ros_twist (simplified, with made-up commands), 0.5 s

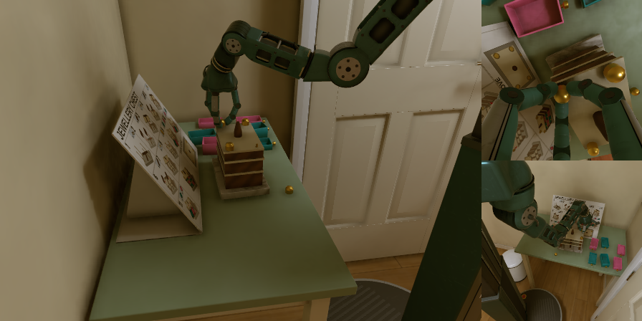R 466 328 953, 0 0 -100, -97 -23 0, 15, tips 0 -14 152, 14 8 152, -15 9 152. Base. Camera -320 776 1331, 73 -48 -49, -55 -83 -1

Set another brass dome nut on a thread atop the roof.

twist: {linear: {x: -0.004, y: -0.004, z: 0.001}, angular: {x: 0.01, y: 0.00, z: -2.04}}
gripper: {position: 0.000}
thumb: {thumb_x: 0.000, thumb_y: 0.000, thumb_z: 0.000}
index: {index_x: 0.000, index_y: 0.000, index_z: 0.000}
middle: {middle_x: 0.000, middle_y: 0.000, middle_z: 0.000}
cmd_vel: {linear: {x: 0.000, y: 0.000}, angular: {z: 0.000}}
